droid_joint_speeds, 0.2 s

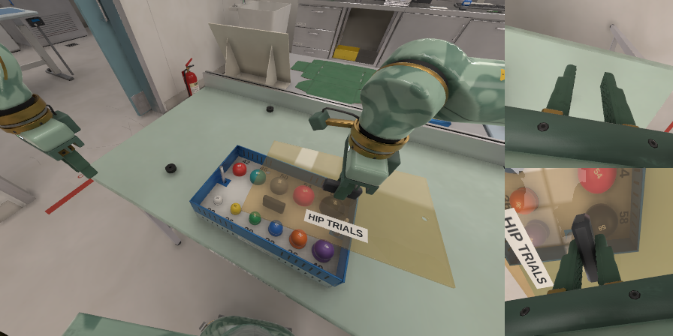R joints 117 39 -95 123 -113 107 -28, 420 -138 150, 0 -1 -100, 97 -24 1, 16. L joints 114 88 -88 124 141 -124 61, 387 406 161, 1 0 -100, 32 95 0, 30. Torso joints 228. Base. Camera 192 11 457, 64 9 -76, 14 -99 0

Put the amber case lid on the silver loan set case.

[-0.12, -0.64, 0.13, -0.37, 0.00, 0.01, 0.62, 1.00, 0.00, 0.00, 0.00, -0.01, -0.01, 0.01, -0.01, 0.73, 0.000, 0.000, 0.000, 0.00]
